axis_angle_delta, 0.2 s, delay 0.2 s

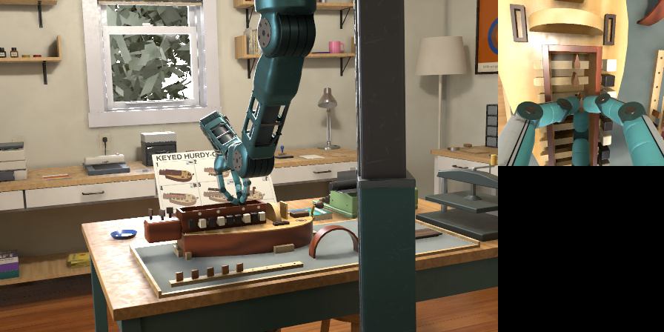R 292 -438 156, -26 9 -96, -1 100 9, 4, tips 0 -10 151, 10 6 151, -9 5 151. Base. Camera -16 1230 503, 16 -98 -14, -99 -16 -3

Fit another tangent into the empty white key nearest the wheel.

position: 0.1 -0.1 -0.4; rotation: -0.22 0.92 0.33 2.5; gripper: 0.0; thumb: 0.0 0.8 -0.4; index: -1.0 -0.8 -0.6; middle: 0.9 -0.7 -0.6
base: 0.0 0.0 0.0
